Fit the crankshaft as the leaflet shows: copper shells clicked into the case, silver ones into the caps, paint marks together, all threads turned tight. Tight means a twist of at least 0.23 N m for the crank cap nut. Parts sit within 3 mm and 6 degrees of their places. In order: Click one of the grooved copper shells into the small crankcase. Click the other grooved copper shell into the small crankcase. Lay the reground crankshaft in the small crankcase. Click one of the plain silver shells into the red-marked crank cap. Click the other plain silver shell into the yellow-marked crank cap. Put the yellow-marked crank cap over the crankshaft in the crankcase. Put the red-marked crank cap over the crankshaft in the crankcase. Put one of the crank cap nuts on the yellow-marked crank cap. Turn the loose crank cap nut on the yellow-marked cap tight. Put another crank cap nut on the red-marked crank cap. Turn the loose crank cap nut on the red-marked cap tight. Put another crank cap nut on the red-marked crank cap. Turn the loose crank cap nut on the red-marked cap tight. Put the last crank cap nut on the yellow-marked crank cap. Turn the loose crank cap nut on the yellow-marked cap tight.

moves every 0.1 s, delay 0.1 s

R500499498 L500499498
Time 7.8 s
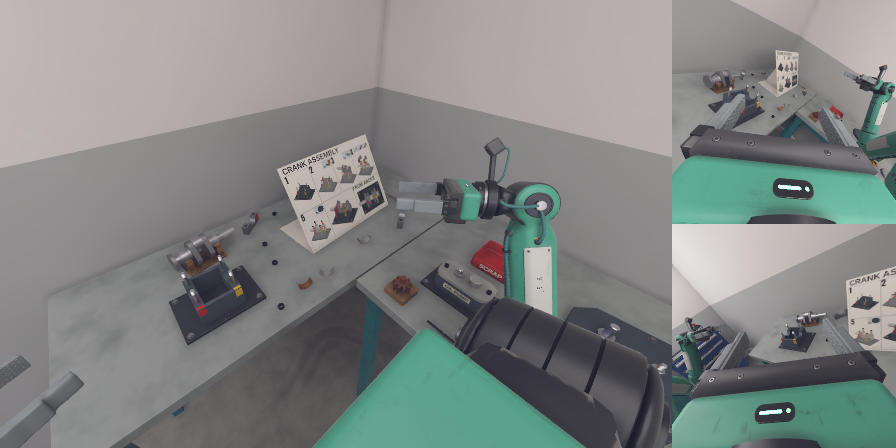C538 R530569359403507523524528593110e594642297 L418580284533512594592473471110e409649179 E457538

R500497498 L500498498
R500493499e500494500 L500494499e500494500
R500487499e499488500 L500488499e501488500
R500481499e499482499 L500481499e501481500
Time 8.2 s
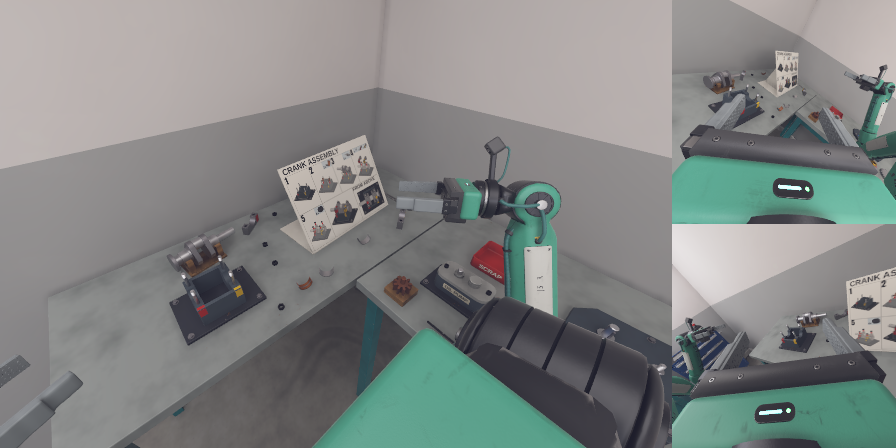C538 R530568359403507523524528593110e594643298 L418580284533512594592473471110e409649179 E457538

R501477498e500478501 L501477498e499478501
R501472498e502475504 L501472498e496476504
R500473498e502476504 L500473498e496477504
R500475499e501477502 L500475499e498478502
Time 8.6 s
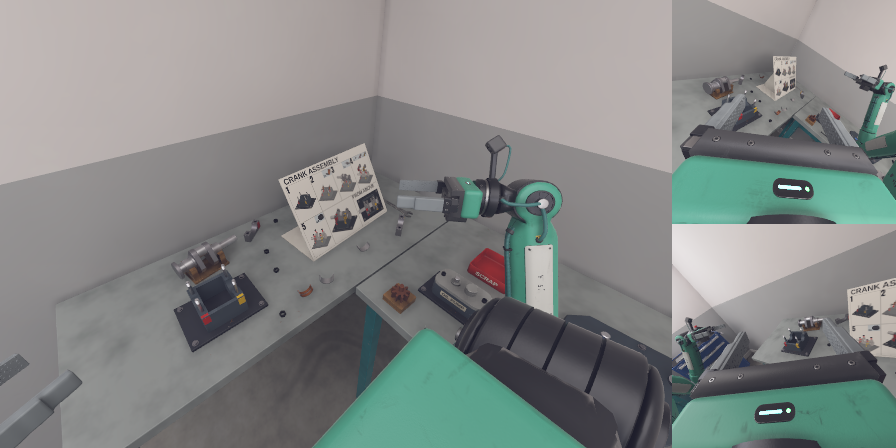C538 R530567359403507523524528593110e594643298 L419578284533512594592473471110e409650179 E457538

R500477499e500478500 L500478499e500478500
R500477498e500478500 L500478498e500478499
R500477498e500478500 L500477498e500478500
R500477498e500478500 L500477498e500478501
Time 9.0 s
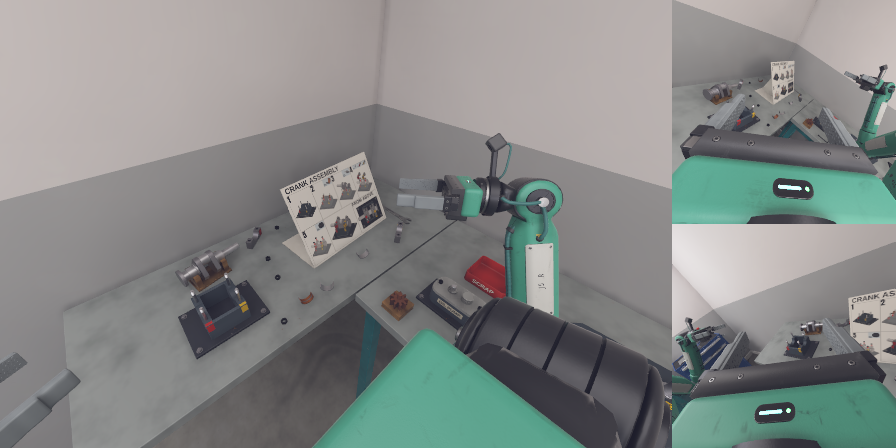C538 R530567359403507523524528593110e595642299 L418578284533512594592473471110e408649180 E457538

R500478498e499479499 L500478499e501479500
R500479498e499479499 L500479499e501479499
R500478498e499479499 L500478498e501479499
R501477498e500478501 L500477498e500478500
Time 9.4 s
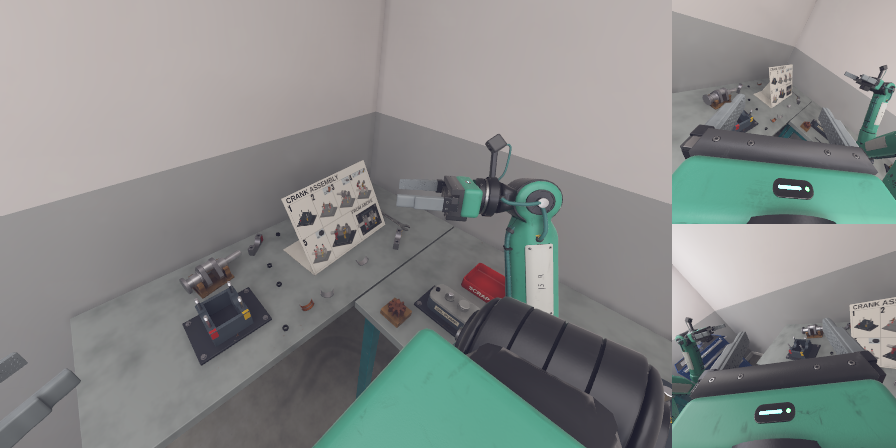C538 R530567359403507523524528593110e595642299 L418578284533512594592473471110e408649180 E457538

R501476498e501478501 L501477498e499478501
R500478499e500479500 L500479498e500479500
R500478499e500479500 L500478498e500479500
R500478498e499479500 L500478499e501479500
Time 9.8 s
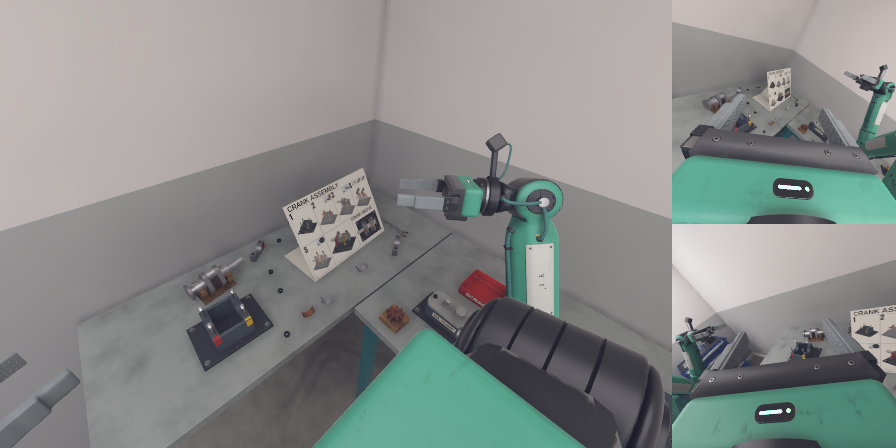C538 R530567359403507523524528593110e595642299 L418578284533512594592473471110e408649180 E457538

R500480498e499480498 L500480499e502479498
R500485498e497482494 L500485498e506481494
R500490498e498488496 L500490498e505488496
Le502495499
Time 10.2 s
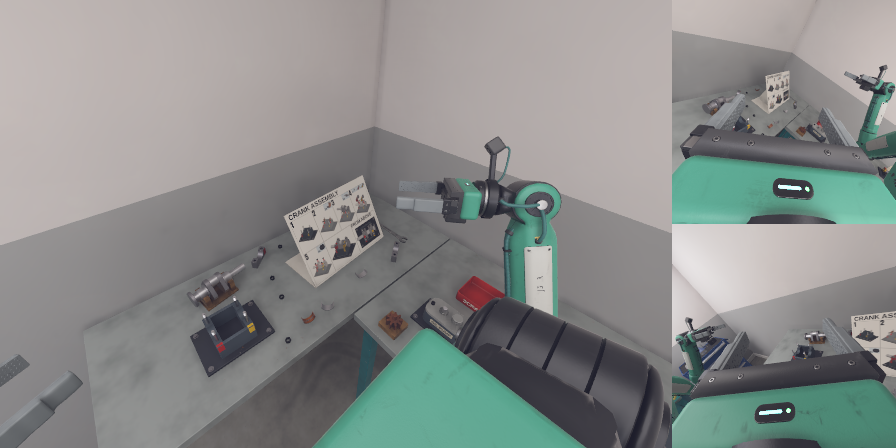C538 R530569359403507523524528593110e594643298 L418580284533512594592473471110e409650179 E457538

hold
hold
hold
L501499498
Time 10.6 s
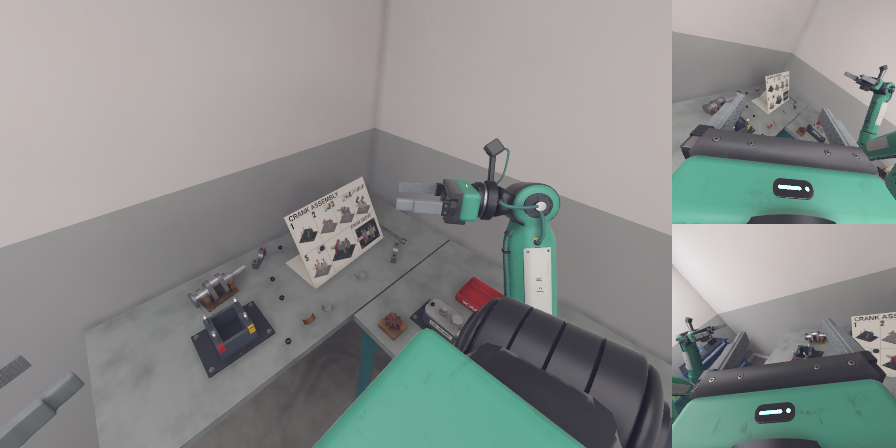C538 R530569359403507523524528593110e594642297 L418580284533512594592473471110e410649178 E457538

B501499502
B506494508
B514486518
R500500502 B523477529
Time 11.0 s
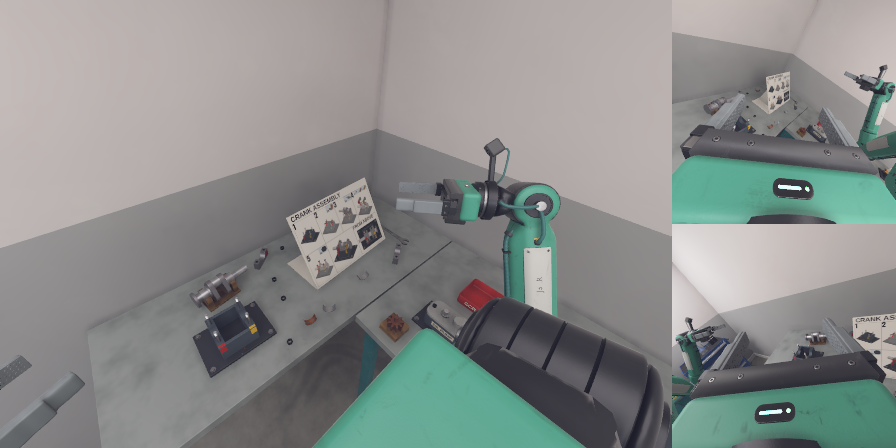C538 R530568359403507523524528593110e594642297 L418580284533511594592473471110e409649180 E457538

B531470539
B538464548
B544460555
B548456560
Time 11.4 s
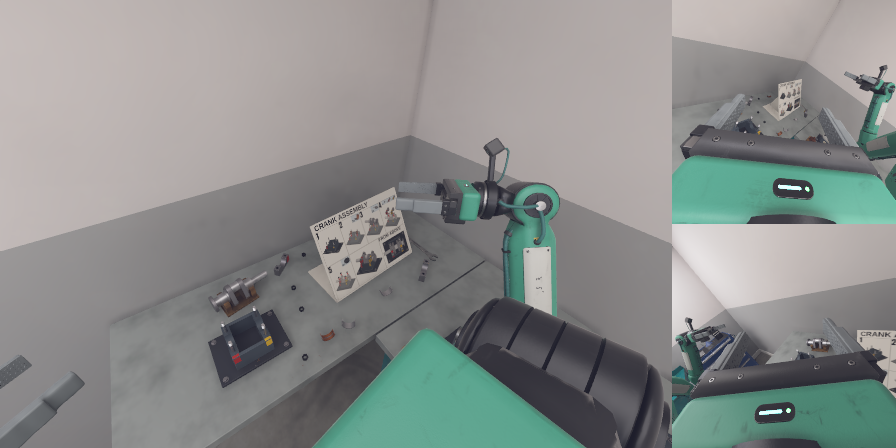C538 R530569359403507523524528593110e595642293 L418580284533512594592473471110e408649178 E457538

B550454563
B551453564
B550455563
B547457559
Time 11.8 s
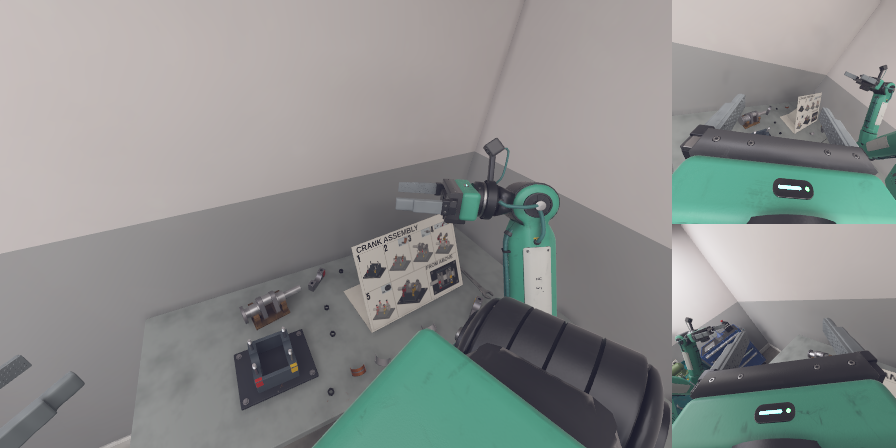C538 R530569359403507523524528593110e595642292 L418580284533512594592473471110e408649177 E457538

B542461554
B537466546
B530472538
B521479528
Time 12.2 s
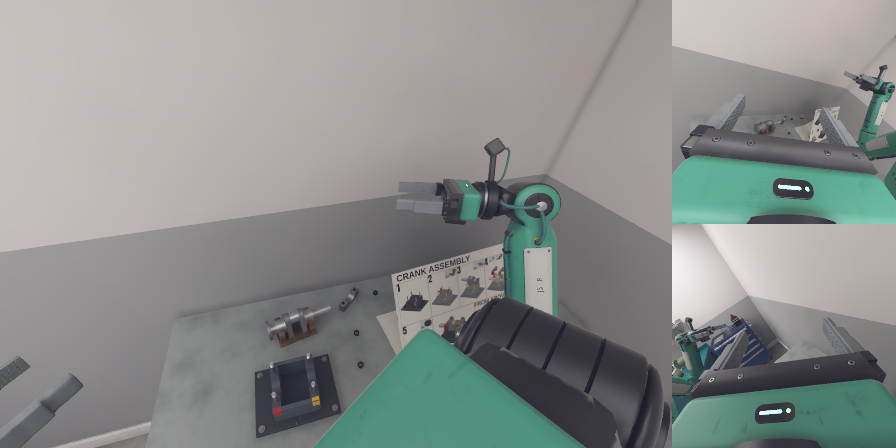C538 R530569358403507523524528593110e595642293 L418580283533512594592473471110e409649176 E457538

B512487517
hold
hold
hold
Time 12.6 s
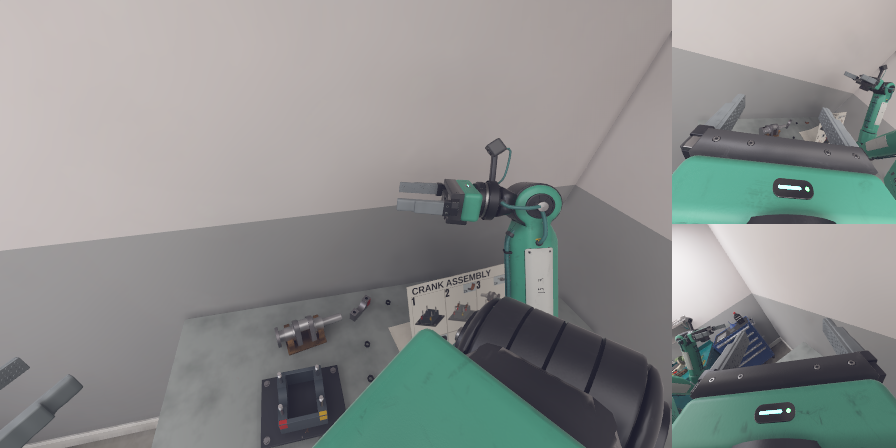C538 R530569358403507523524528593110e594642296 L419580283533512594592473471110e410649177 E457538

hold
hold
hold
hold
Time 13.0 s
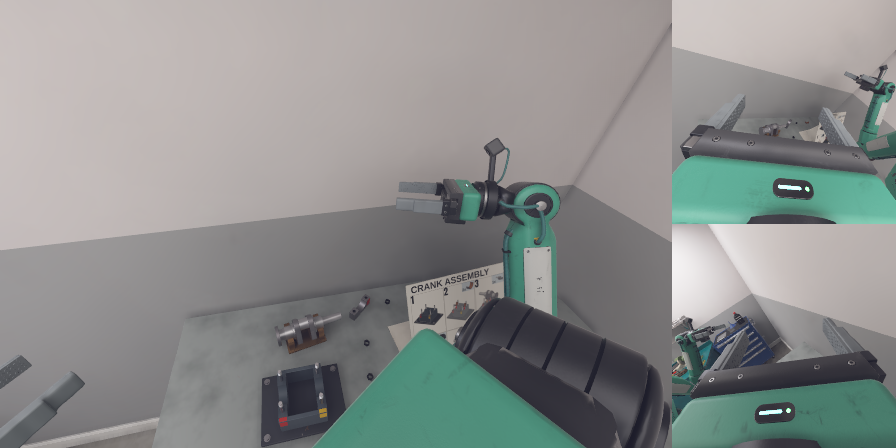C538 R530569359403507523524528593110e594642297 L418580284533512594592473471110e410649179 E457538

hold
hold
hold
hold
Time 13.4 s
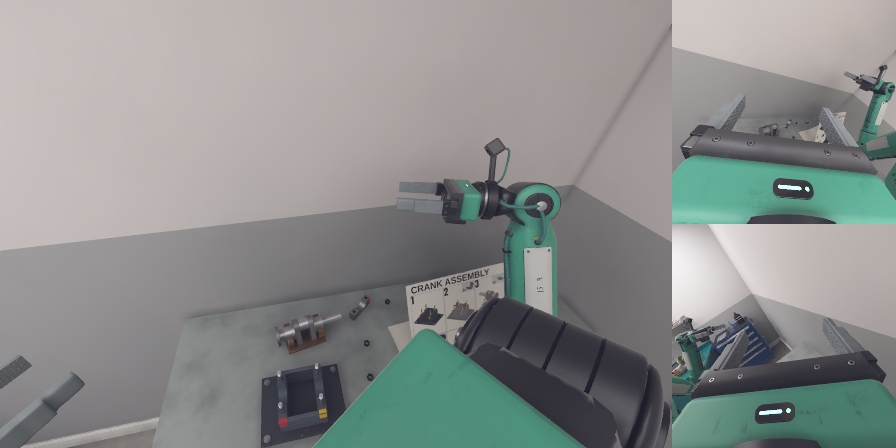C538 R530569359403507523524528593110e594642297 L419580284533512594592473471110e410649179 E457538

E512509
E537528
E565549
E579560
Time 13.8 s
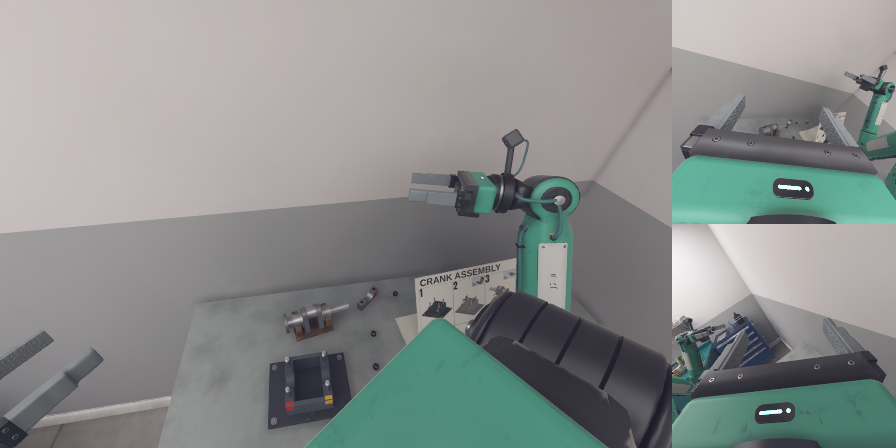C541 R540568357405507530531528591110e599641291 L423579291539512591590473465110e406648186 E462541

E571554
hold
hold
hold
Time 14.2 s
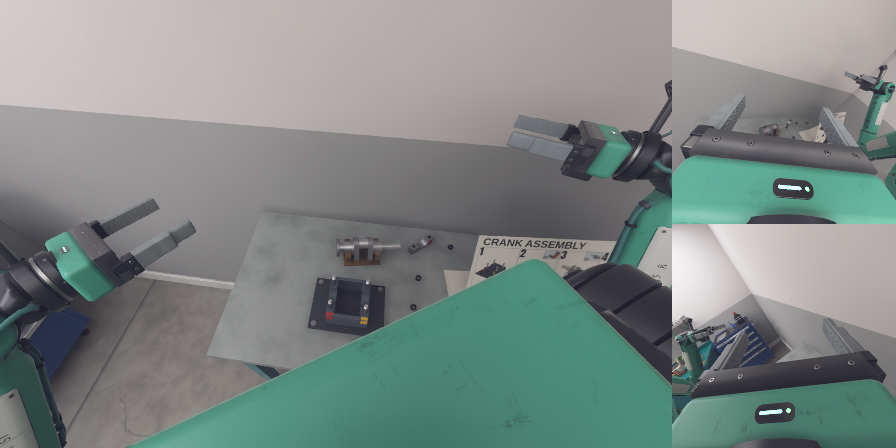C553 R573563345417507555554528579110e612636265 L443574313563512577577473442110e399643216 E477553

hold
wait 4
R498499499
R495498501498499501500
R492497503497497501500e503497510
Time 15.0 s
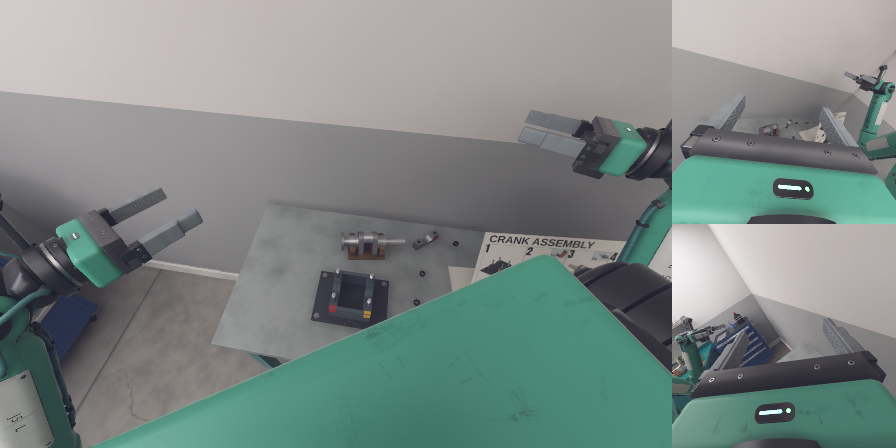C554 R575563344417507556555528578110e613636264 L444574314564512576576473441110e399643218 E478554

R488496505496496501500e504496515
R484496507494496501500e505495519
R480495509492495501500e507492522
R477494510491495501500e508490525
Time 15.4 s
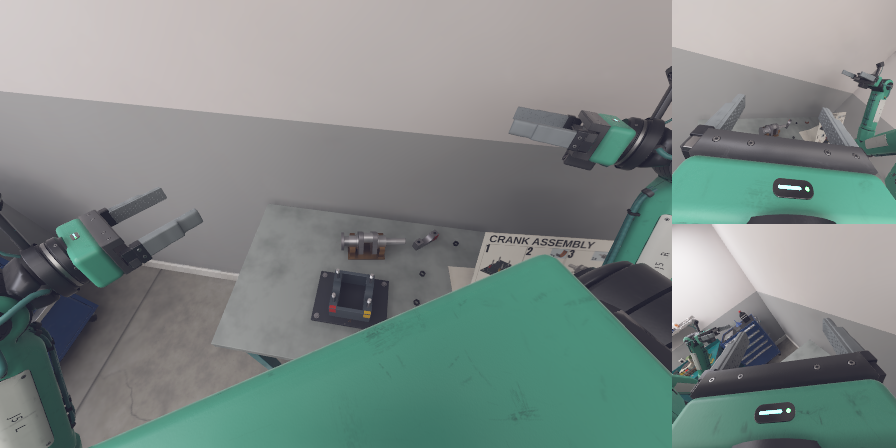C554 R570562347415509551551534579110e614634269 L444574314564512576576473441110e399643218 E478554

R474494510489494501500e509487527
R472495511487494500500e510485530
R470495511486495499500e510481533
R467495511485495498500e511478534
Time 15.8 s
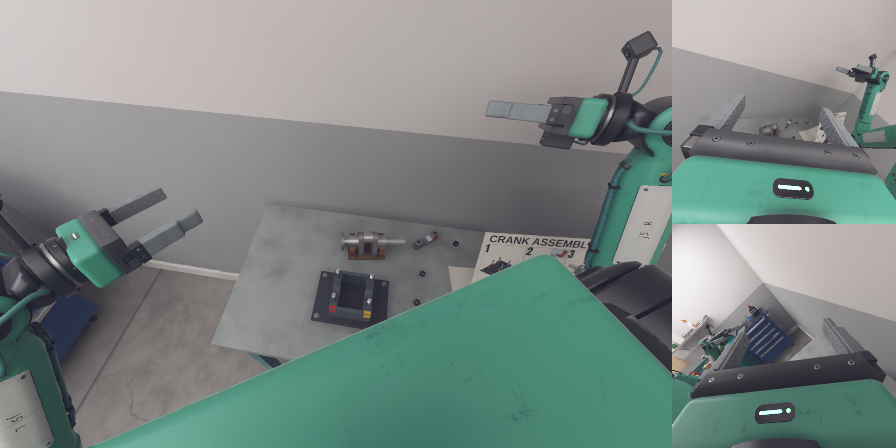C554 R560560352410515542544547577110e618629280 L444574314564512576576473441110e399643218 E478554

R466497511483496496500e513474535
R467500510481498495500e513471534
R468502510480500493500e513468534
R470505510480502492500e514463532
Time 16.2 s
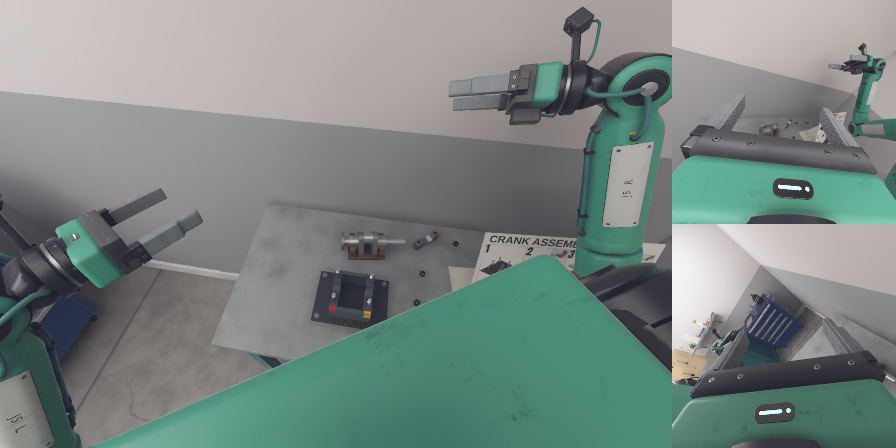C554 R546559357409529531542562566110e623619294 L444574313564512576576473441110e399643218 E478554

R474508511479505490500e515460529
R479512511479509489500e516457525
R486515513479512488500e516454522
R493518514479516487500e517452518
